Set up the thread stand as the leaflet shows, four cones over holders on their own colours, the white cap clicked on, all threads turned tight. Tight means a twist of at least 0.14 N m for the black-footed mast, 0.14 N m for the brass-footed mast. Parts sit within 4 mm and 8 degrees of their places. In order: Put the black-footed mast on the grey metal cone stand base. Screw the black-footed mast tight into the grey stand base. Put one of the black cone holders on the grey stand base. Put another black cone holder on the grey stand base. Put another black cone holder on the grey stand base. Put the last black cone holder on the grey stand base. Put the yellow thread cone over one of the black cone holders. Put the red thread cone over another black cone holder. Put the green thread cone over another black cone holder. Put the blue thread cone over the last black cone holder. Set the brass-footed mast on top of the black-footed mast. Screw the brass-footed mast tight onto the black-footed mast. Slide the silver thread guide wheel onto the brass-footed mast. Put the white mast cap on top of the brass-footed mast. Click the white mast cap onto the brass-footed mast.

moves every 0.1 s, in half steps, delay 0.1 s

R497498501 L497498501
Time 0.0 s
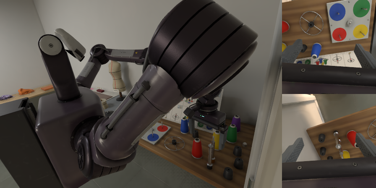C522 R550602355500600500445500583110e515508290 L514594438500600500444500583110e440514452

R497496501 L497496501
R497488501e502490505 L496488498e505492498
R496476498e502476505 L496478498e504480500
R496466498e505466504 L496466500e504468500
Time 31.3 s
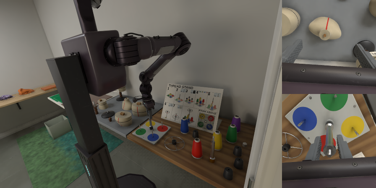C522 R499633460500600500466500594032e548515432 L434594570500600500428500569110e373500535

hold
hold
hold
R500498496500526500500
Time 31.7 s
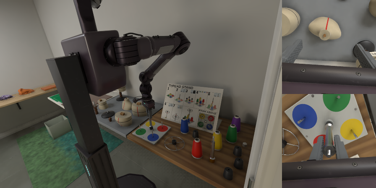C522 R499633460500600500461500592021e548514433 L434594570500600500428500569110e373500535

R500498496500570500500
R500500496500602500500
R500500496500612500500
R500500496502614501500
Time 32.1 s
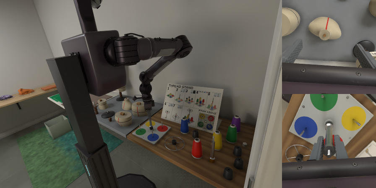C522 R499633460500600500516500599021e550519430 L434594570500600500428500569110e373500535

R500500496502614501500
R500500496500614500500
R500500496500614500500
R500500496502614501500
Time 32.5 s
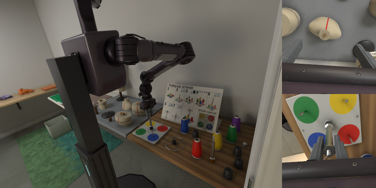C522 R499633461500600500585500552021e552526424 L434594570500600500428500569110e373500535

R500500496502614501500
R500500496500614500500e500524485
R500500496500612500500
R500500496500612500500
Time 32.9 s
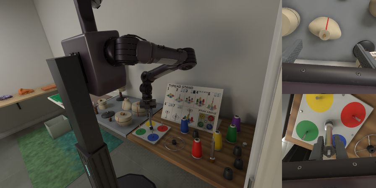C522 R499633461500600500595500469021e552533419 L434594570500600500428500569110e373501535

R500500496500614500500
R500500496500614500500
R500500496500614500500e496520489
R500500496500614500500e499500502
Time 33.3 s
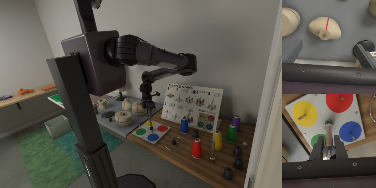C522 R499633461500600500539500408021e552539415 L434594570500600500428500569110e373501535

R500500496500614500500
R500500496500614500500e498500504
R500500496500614500500e500498504
R500500496500614500500e499494506
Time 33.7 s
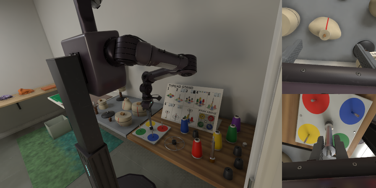C522 R499633460500600500455500411021e552540414 L434594570500600500428500569110e373501535

R500500496500612500500e499500502
R500500496500614500500e499500502
R500500496500614500500e499500502
R500500496500614500500
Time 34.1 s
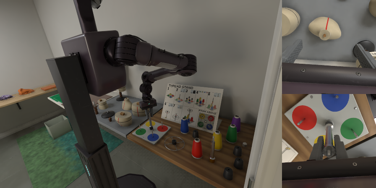C522 R499633460500600500403500475021e552540414 L434594570500600500428500569110e373501535

R500500496500614500500
R500500496500588500500e496514494
R500500496500542500500
hold
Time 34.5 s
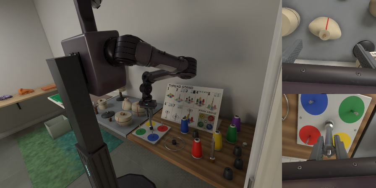C522 R499633460500600500410500545021e551543413 L434594570500600500428500569110e373501535

hold
R500500496500500500511
hold
hold
hold
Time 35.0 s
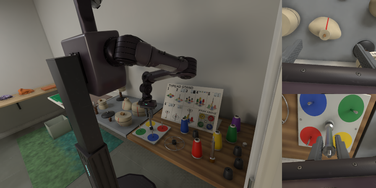C522 R499633460500600500411500546031e551543413 L434594570500600500428500569110e373501535

R501498498500490500500
R500498500500450500500
R500498500502410501500
R501498498502390501500
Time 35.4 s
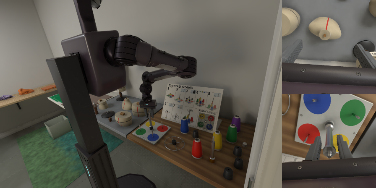C522 R499633460500600500403500522032e551542413 L434594570500600500428500569110e373501535

R500498496500386500500e504472520
R499500497500386500500
R499500497500388500500
R501498498500386500500e501470522
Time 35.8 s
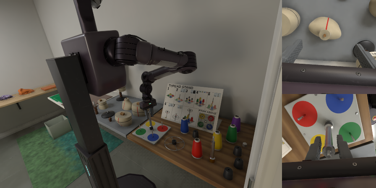C522 R499633460500600500419500441032e552537416 L434594570500600500428500569110e373500535

R501498498500386500500
R501498498500388500500
R500500496500388500500e498470523
R499500497502386501500
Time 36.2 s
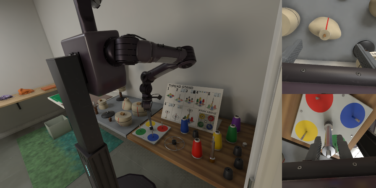C522 R499633460500600499491499400032e552531421 L434594570500600500428500569110e373500535

R499498497502386501500
R501498498500386500500e493468525
R501498498500386500500
R499498497500386500500
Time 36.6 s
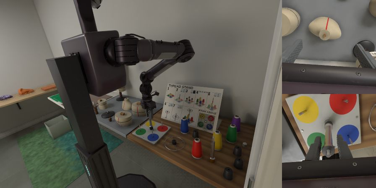C522 R499633460500600500570500429032e551524426 L434594570500600500428500569110e373501535

R499500497500388500500e490466526
R499500497500388500500e496482514
R501498498500386500500e503498499
R500498496500386500500e503498499
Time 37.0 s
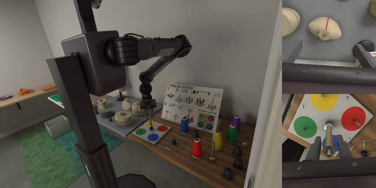C522 R499633460500600500600500506032e549518430 L434594570500600500428500569110e373501535

R502500496500386500500e503500499
R501500498500386500500e502498501
R499498497500388500500e503498499
R499498497500386500500e500500500
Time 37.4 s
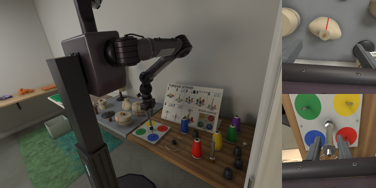C522 R499633460501600500560500580032e549518430 L434594570500600500428500569110e373501535

R499500497499386502500e498494504
R501500498500388500500
R501498498500394500468
R499500497500434500500
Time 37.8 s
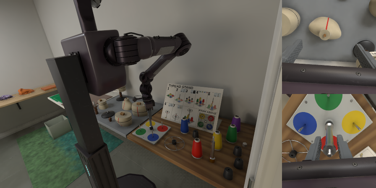C522 R499633460500600500480500598032e549516432 L434594570500600500428500569110e374500535

R499498497500478500500
hold
hold
R502500496500500500500
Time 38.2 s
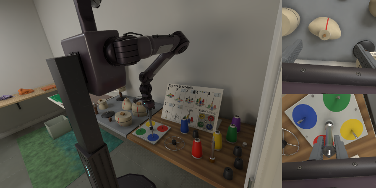C522 R499633460500600500461500592021e547513434 L434594570500600500428500569110e374500535

R502500496500508500500
R502500496500548500500
R502500496500590500500
R502500496500610500500
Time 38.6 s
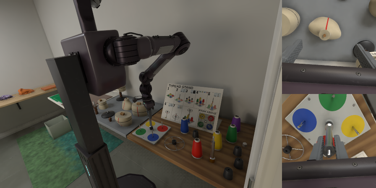C522 R499633460500600500485500599021e548515433 L434594570500600500428500569110e374500535

R502500496500614500500
R502500496502614501500
R500500496502614501500
R500500496500614500500
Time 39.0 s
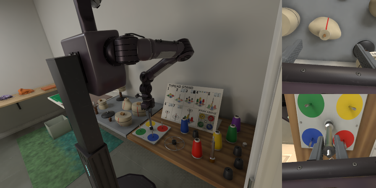C522 R499633461500600500565500576021e551523427 L434594570500600500428500569110e374500535

R501500494500614500500
R501500494500614500500
R501500494500614500500e501526483
R501500494500612500500
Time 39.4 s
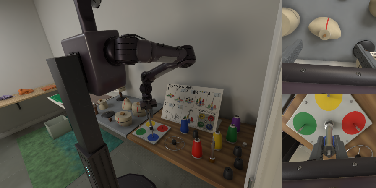C522 R499633461500600500600500501021e552530421 L434594570500600500428500569110e373500535

R501500494500614500500
R500500496500614500500
R500500496500612500500
R500500496500612500500
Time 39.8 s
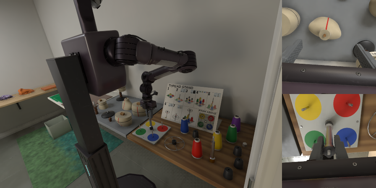C522 R499633461500600500566500425021e552536417 L434594570500600500428500569110e373500535

R500500496500614500500e496520489
R500500496500614500500e499502502
R500500496500614500500
R500500496500614500500e498500504
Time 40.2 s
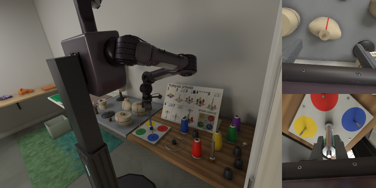C522 R499633460500600500486500401021e552540414 L434594570500600500428500569110e373501535

R500500496500614500500e499496506
R500500496500614500500e498500504
R500500496500612500500e498498504
R500500496500612500500e498498504
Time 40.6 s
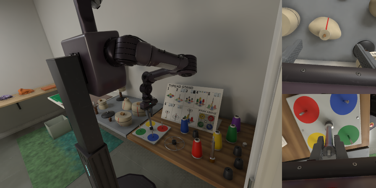C522 R499633460500600500416500446021e552540414 L434594570500600500428500569110e373501535

R500500496500614500500e498500504
R500500496500616500500
R500500496500606500500e495516491
R502500496500566500500
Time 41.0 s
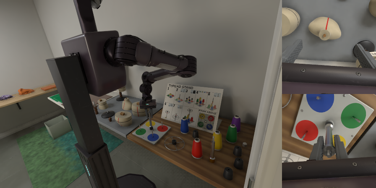C522 R499633460500600500404500528021e551541414 L434594570500600500428500569110e373501535

hold
hold
R502500496500500500500
R502500496500500500511
hold
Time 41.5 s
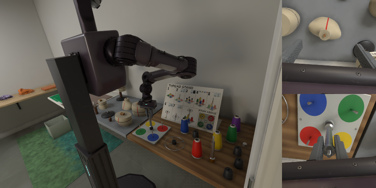C522 R499633460500600500411500546021e551542413 L434594570500600500428500569110e374500535

hold
hold
R498498499500490500500
R498498499500450500500
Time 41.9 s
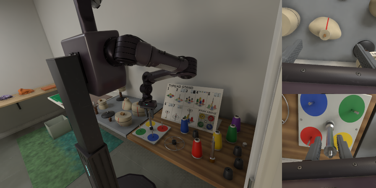C522 R499633460500600500410500544032e551542413 L434594570500600500428500569110e374500535

R500498500500408500500
R499500497500388500500e505476518
R499500497502384501500
R499498497502384501500e504470520
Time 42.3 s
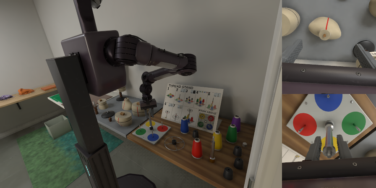C522 R499634460500600500402500479032e551539415 L434594570500600500428500569110e374500535

R499498497500384500500
R501498498500384500500
R501498498500384500500e499470522
R501498498500384500500
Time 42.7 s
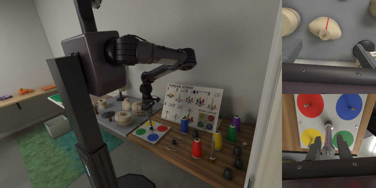C522 R499633460500600500464500407032e552531420 L434594570500600500428500569110e373501535

R500500496500384500500
R500500496500384500500e494468526
R499498497500384500500
R500498500502384501500
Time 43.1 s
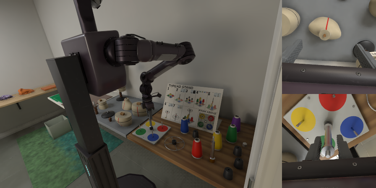C522 R499634460500600500539500408032e551526424 L434594570500600500428500569110e373501535

R499500497502384501500e491466524
R500498496500384500500
R501498498500384500500e494484513
R501500498500386500500e498496504
